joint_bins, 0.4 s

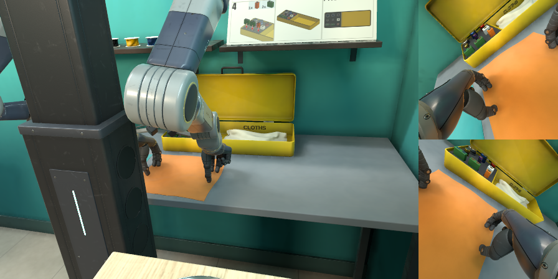R joints 9 -45 -12 102 -15 -19 13, 238 -133 16, 2 7 -100, 100 -4 2, 44, tips 15 18 124, 24 76 126, 6 77 125, -10 40 66, -21 39 59. L joints -13 -36 -19 99 -42 -33 53, 244 74 16, 2 -7 -100, -100 4 -2, 43, tips 15 -18 124, 24 -76 126, 7 -76 125, -10 -40 66, -21 -39 59. Torso joints 661. Base. Camera -551 -370 480, 88 27 -39, 26 -96 -6

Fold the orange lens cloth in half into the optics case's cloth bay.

128 130 128 124 128 130 128 117 128 128 128 128 128 128 128 128 128 128 128 128 128 128 128 129 129 128 126 127 129 129 116 128 128 128 128 128 128 128 128 128 128 128 128 128 128 128 128 128 128 128
